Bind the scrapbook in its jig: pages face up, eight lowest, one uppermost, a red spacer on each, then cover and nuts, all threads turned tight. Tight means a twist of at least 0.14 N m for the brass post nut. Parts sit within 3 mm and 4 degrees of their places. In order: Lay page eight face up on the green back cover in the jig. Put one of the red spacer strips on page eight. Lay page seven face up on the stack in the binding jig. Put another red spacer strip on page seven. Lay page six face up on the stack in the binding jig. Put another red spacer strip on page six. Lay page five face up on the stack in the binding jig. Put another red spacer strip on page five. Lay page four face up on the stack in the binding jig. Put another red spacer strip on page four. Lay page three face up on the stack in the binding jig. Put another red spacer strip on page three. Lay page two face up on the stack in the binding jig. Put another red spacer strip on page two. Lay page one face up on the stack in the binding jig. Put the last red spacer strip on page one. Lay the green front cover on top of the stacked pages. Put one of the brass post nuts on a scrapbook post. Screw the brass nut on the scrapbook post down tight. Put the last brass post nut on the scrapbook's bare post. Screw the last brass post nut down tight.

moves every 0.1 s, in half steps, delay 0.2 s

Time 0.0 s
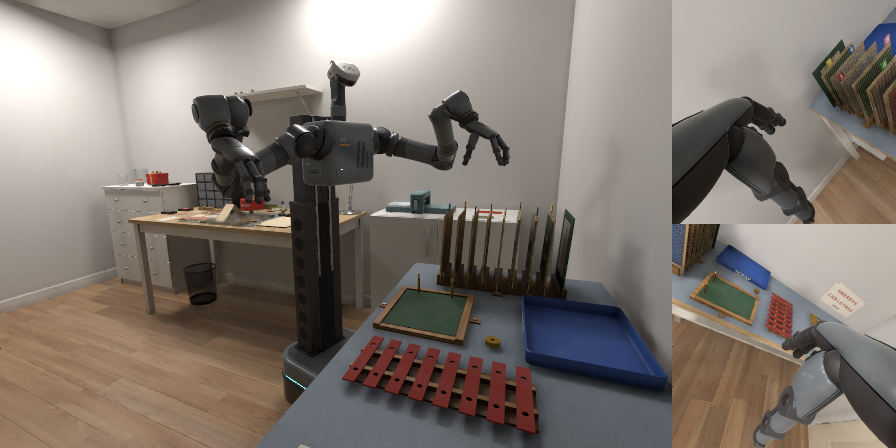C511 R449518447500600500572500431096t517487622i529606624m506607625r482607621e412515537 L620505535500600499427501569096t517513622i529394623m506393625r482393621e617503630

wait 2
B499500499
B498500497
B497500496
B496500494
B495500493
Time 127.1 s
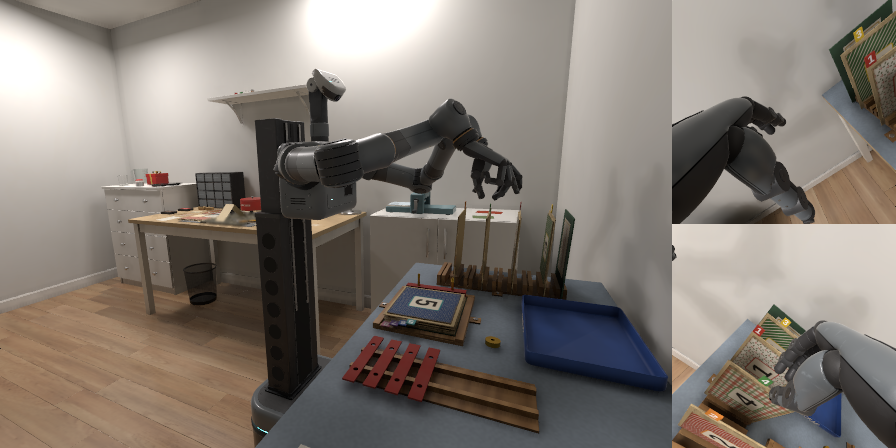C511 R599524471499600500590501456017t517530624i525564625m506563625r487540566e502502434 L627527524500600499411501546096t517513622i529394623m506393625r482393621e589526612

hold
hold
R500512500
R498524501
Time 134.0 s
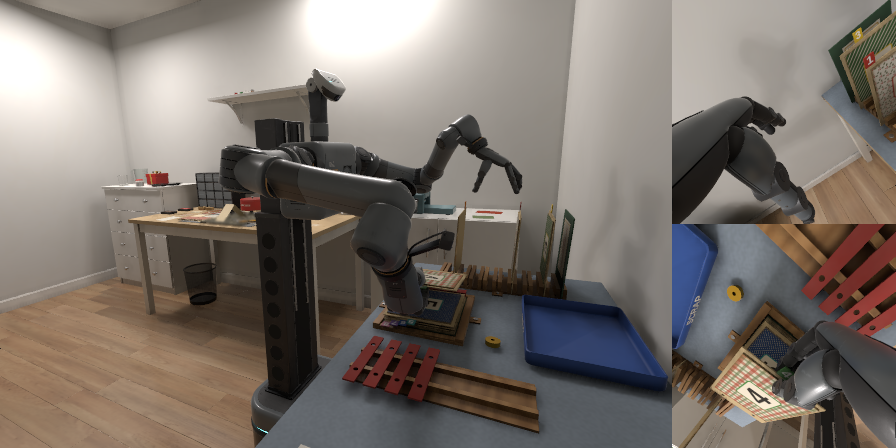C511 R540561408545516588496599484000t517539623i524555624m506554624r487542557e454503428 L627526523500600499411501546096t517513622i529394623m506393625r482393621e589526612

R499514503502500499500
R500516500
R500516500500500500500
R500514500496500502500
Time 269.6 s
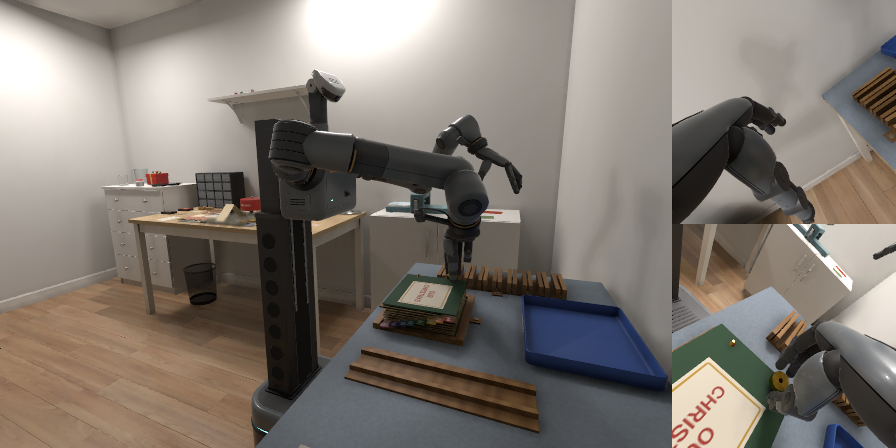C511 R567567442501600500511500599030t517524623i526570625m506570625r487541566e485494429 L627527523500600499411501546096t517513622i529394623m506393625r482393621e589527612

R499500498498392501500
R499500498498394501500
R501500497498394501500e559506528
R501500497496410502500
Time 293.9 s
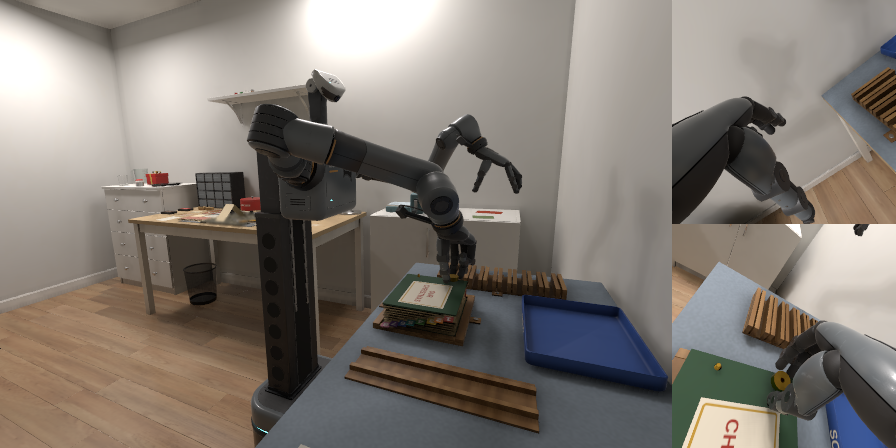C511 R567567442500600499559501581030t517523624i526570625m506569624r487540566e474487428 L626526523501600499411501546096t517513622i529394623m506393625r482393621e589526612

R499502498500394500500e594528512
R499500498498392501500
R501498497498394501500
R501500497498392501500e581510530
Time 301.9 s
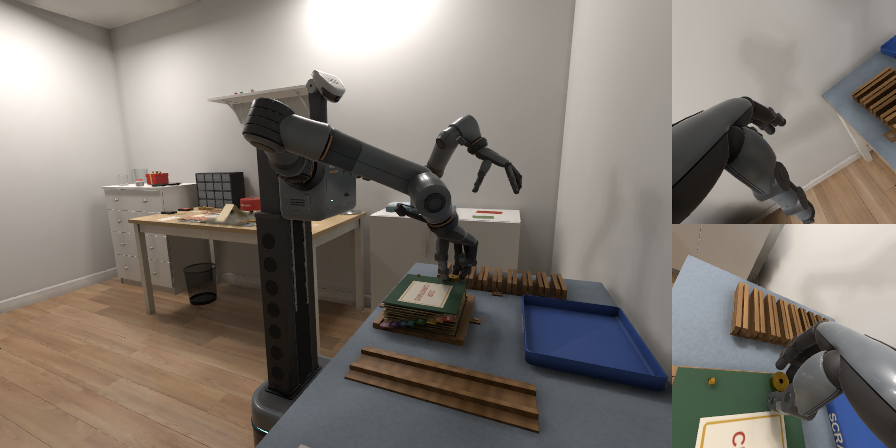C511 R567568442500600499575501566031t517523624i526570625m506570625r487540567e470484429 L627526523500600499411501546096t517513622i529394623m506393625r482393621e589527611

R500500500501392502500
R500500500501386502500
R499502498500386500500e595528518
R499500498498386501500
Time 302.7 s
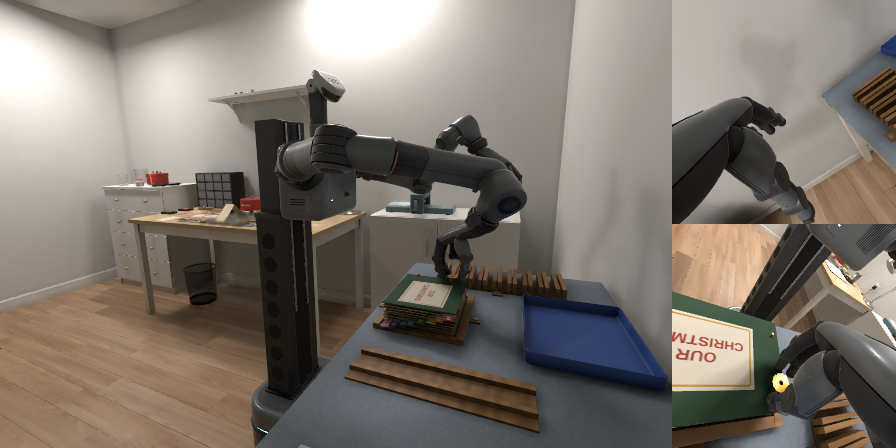C511 R567568442501600501431500573031t517523624i526570625m506570625r487540567e504495435 L627527523500600499411501546096t517513622i529394623m506393625r482393621e589527611

R501498497496408502500
R499498498496450502500
hold
hold
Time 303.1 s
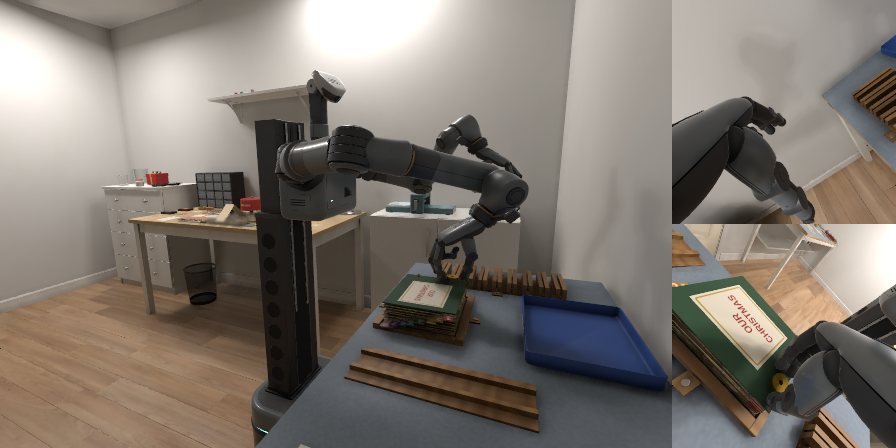C511 R568567442500600501402500520031t517523624i526570625m506570625r487540567e509496438 L627526523500600499411501546096t517513622i529394623m506393625r482393621e589527611

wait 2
R500500500
R502502499
hold
R500502500
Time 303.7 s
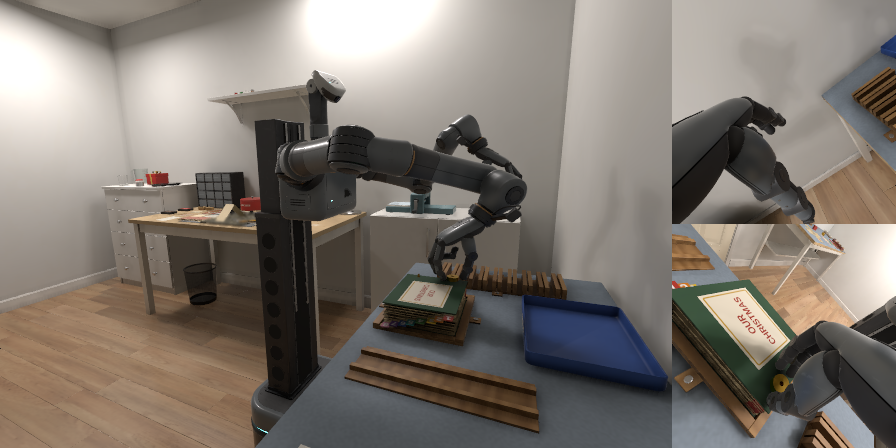C511 R567567442500600500402500518031t517523624i526570625m506570625r487540567e510496438 L627526523500600499411501546096t517513622i529394623m506393625r482393621e589527611

R500502500t500503500i500498500m500498500
R500502500t500506500i500495500m500495500
Rt500506500m500495500
Rt500505500i500495500m500495500
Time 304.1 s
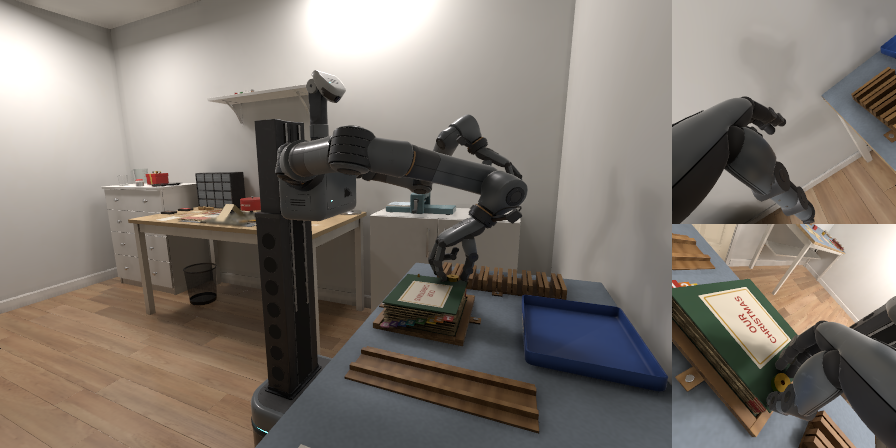C511 R568568441500600500402500518028t517524624i526569625m506569625r487540567e510496438 L627526523500600499411501546096t517513622i529394623m506393625r482393621e589527611

Rt500505500i500495500m500495500
Rt500500499i500495500m500500499
R500502500i499495500m500500499
Rt501512497i500496499m500494498r500500499
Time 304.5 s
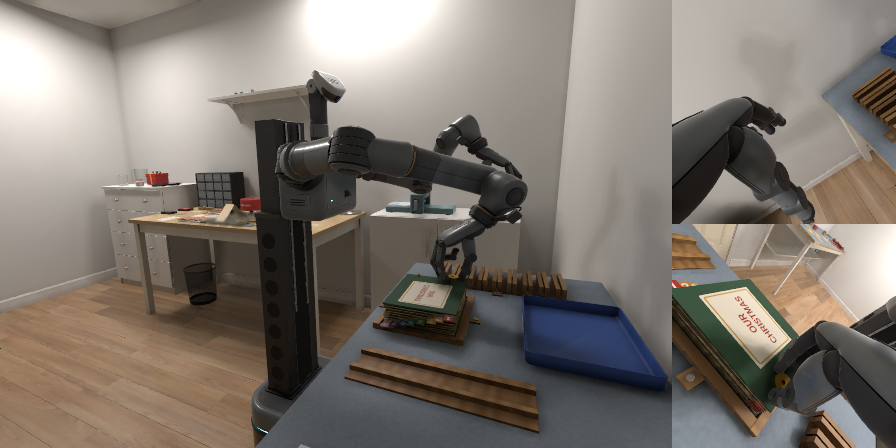C511 R568568441500600500402500518019t517529624i525564625m506565625r487540567e510496438 L627526523500600499411501546096t517513622i529394623m506393625r482393621e589527611

R500502500t502522494i499492497m500489497r500500497
Rt502525492i499490496m500488496
Rt502525492i499489496m500487495r500500497
Rt503527490i499488495m500486494r500500497
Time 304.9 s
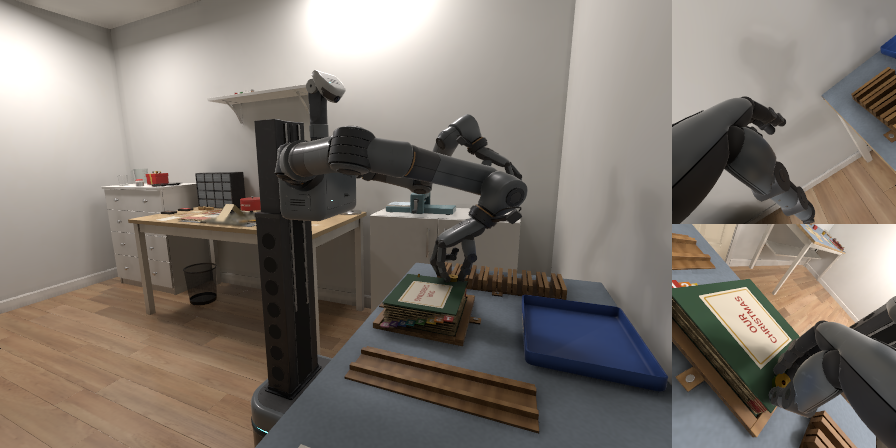C511 R568568441500600500402500518016t517530623i525561625m506564625r487540565e510496438 L627526523500600499411501546096t517513622i529394623m506393625r482393621e589527611

R499504503t503529488i499487495m500484493r500500497
Rt504531488i499486495r500500497
R498502501500504500500r500500497
R498502501500538500500
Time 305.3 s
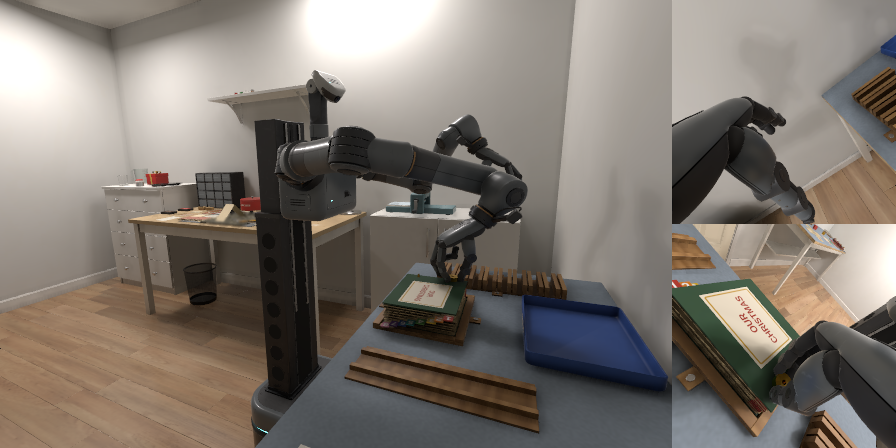C511 R568568441500600500402500518015t517531623i525561624m506564625r487540562e510496438 L627526523500600499411501546096t517513622i529394623m506393625r482393621e589527611

R498502501500578500500t504530487r500501498
R498504501500598500500
R499502503500604500500
R499502503500606500500r500501499
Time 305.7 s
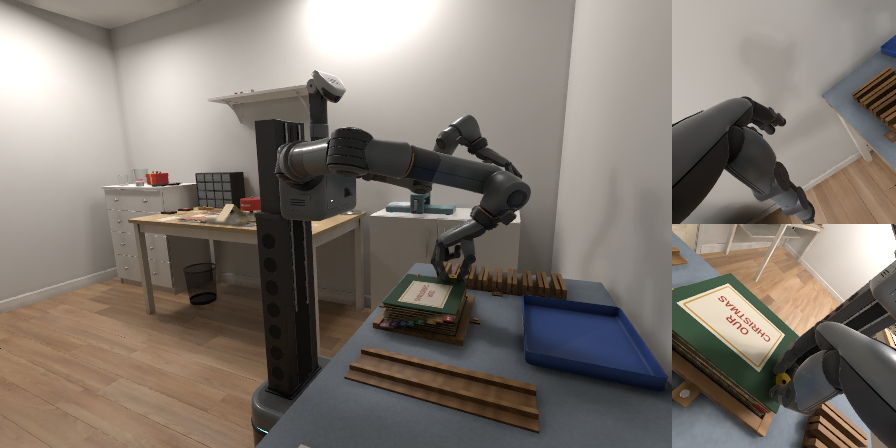C511 R567568441500600500414500552015t517532624i525561625m506564625r487541558e506497436 L627526523500600499411501546096t517513622i529394623m506393625r482393621e589527611

R501502502500604500500
R501502502500604500500
R501502502502604499500
R501502502502598499500
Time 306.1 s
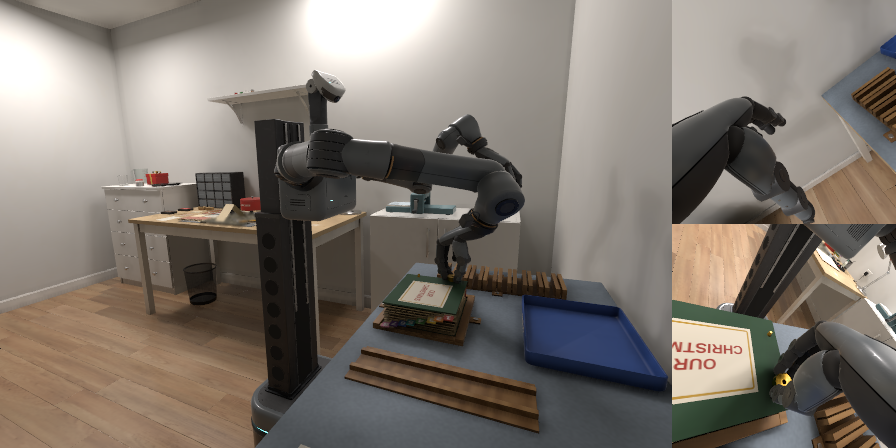C511 R567568442500600499474501597015t517532623i525561625m506564625r487542557e492497430 L627526523500600499411501546096t517513622i529394623m506393625r482393621e589527611

R503502501500580500500
R503502501500558500500
R502502499500550500500
R502502499499548498500t503527489i499487495m500485493r500501499
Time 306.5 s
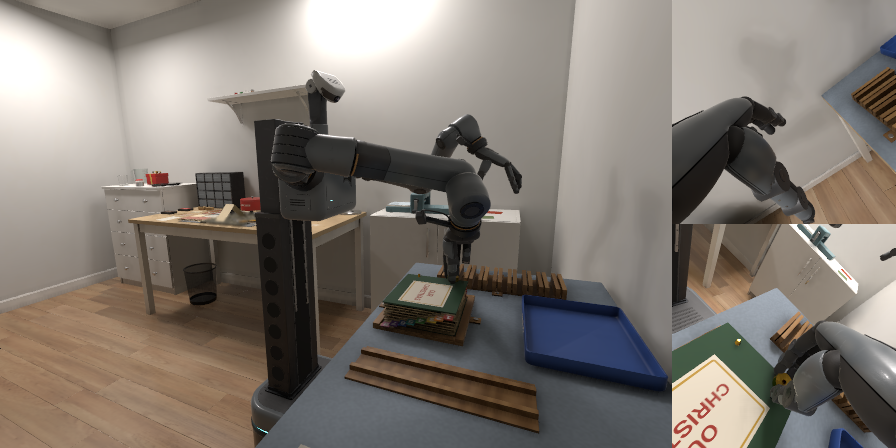C511 R567568442499600500537500593015t517531623i525561625m506564625r487542557e478493428 L626526523500600499411501546096t517513622i529394623m506393625r482393621e589527611

R502502499499546498500t503530488i499486495m500483493
R502502499500546500500
R502504499500548500500
R503504496500548500500t504530488
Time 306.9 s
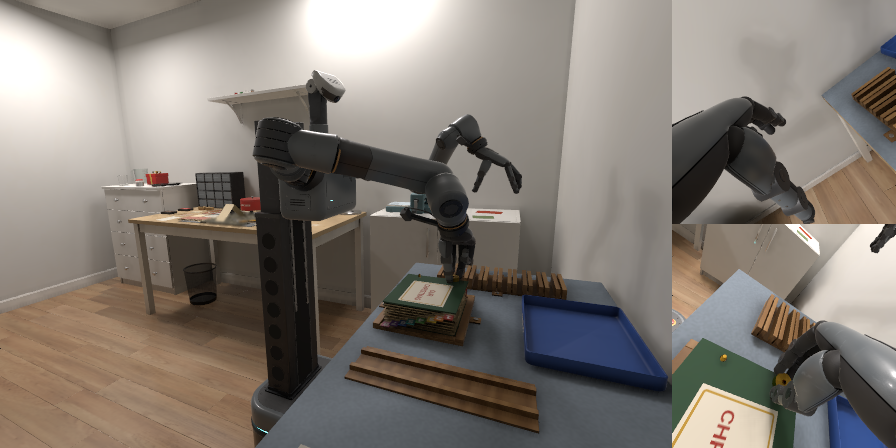C511 R567568442500600500567500574015t516531623i525561624m506564625r486543556e470491428 L626526524500600499411501546096t517513622i529394623m506393625r482393621e589527611

R503502496500546500500
R503502496500546500500
R503504496498548501500
R503504496497548499500
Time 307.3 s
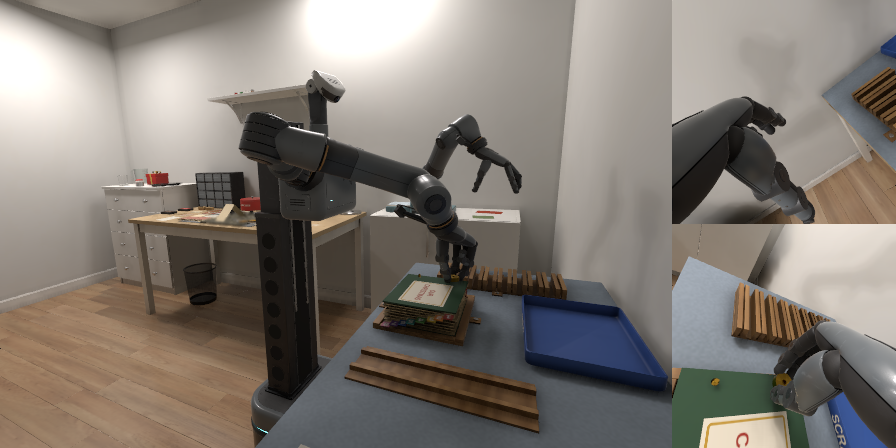C511 R567568443500600500588500547015t516531623i525561624m506564625r486543556e464488429 L627526524500600499411501546096t517513622i529394623m506393625r482393621e589527611

R500504496499548498500
R500504496500548500500
R502504495498548501500
R501504493498544501500
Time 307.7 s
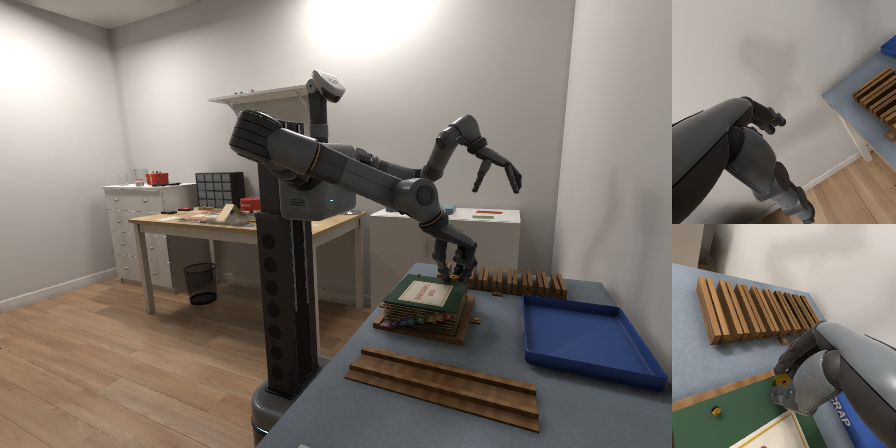C511 R568568443500600500599499514015t515531623i525560624m506564625r486543556e460488429 L627526524500600499411501546096t517513622i529394623m506393625r482393621e589527611

R501504493500534500500t509531487i499489495m500482492
R501504493500524500500
R499500498500494500500
hold
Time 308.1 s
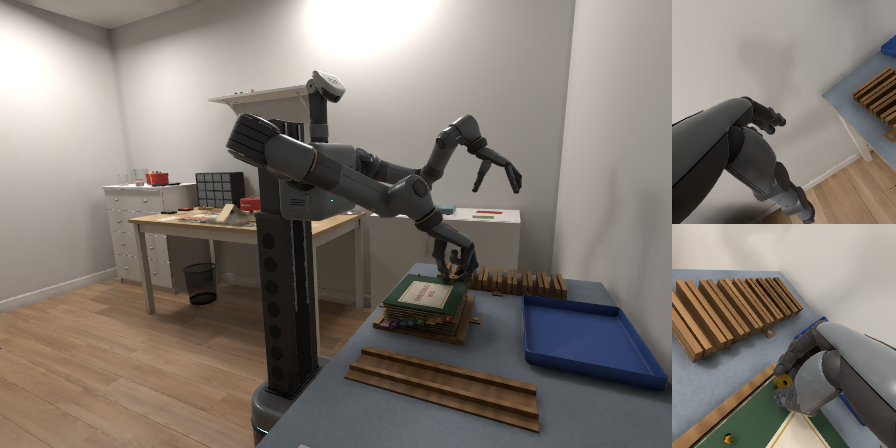C511 R568568443501600501599499487015t512531623i525559624m506565625r486543556e460490429 L627526524500600499411501546096t517513622i529394623m506393625r482393621e589527611

Rt511531487
hold
hold
Rt507521493i499492497m500488495
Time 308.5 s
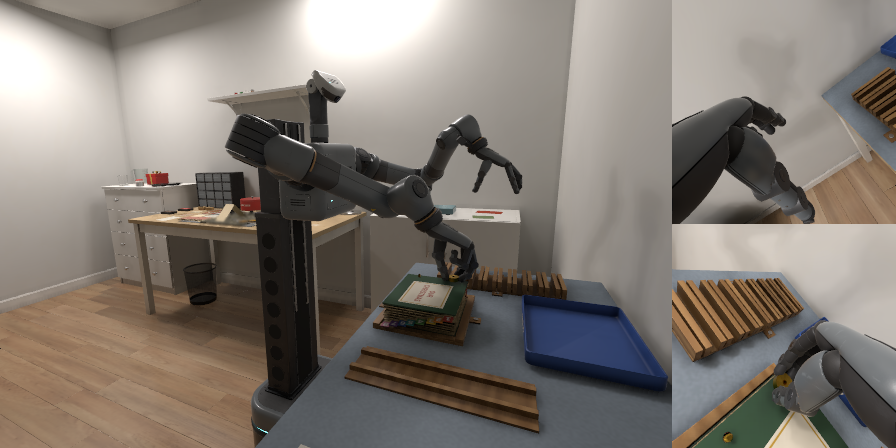C511 R568568443501600501600499492015t513531623i525560624m506565625r486543556e459490429 L627526523500600499411501546096t517513622i529394623m506393625r482393621e589527611

Rt501505499i500498499m500497499
Rt499499500i500501500m500501500
Rt499499500i500501500m500501500
Rt500499500i500502500m500501500
R500502500t500498500i500502500m500502500
Rt501493499i501507500m500506499r500499502
Rt503493499i501509500m500506499r500498506
Rt504494500i501506501r500497507
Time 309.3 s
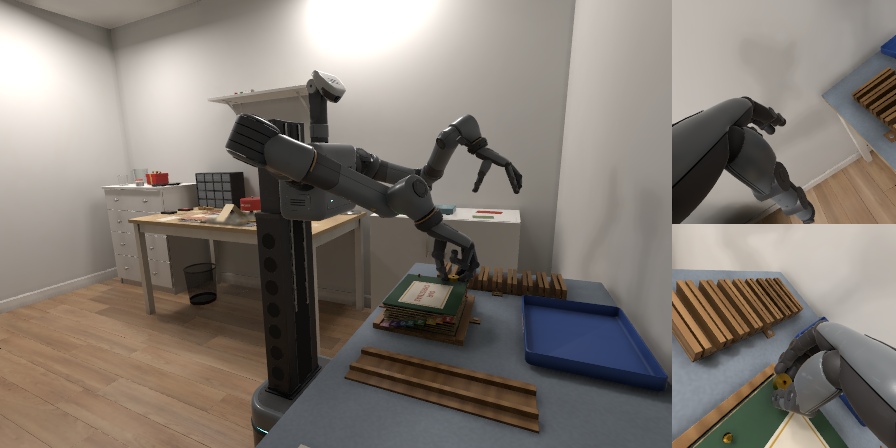C511 R568568443501600500600499492022t513527624i525563624m506568625r486543556e460490429 L627526523500600499411501546096t517513622i529394623m506393625r482393621e589527611

R500500500t504497500m500501500r500498506
R500498500t502500500m500498500r500500505
R500496500t501506500i500499500
R500492500t500512499i500496499m500495499r500501499
